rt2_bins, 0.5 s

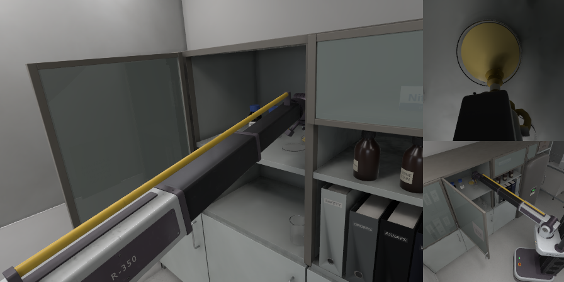R 951 -670 1135, 36 -27 -89, -72 -68 -9, 40. Camera -153 -324 1504, 95 6 -30, 3 -99 -9

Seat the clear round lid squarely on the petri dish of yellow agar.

0 114 142 156 135 142 136 0
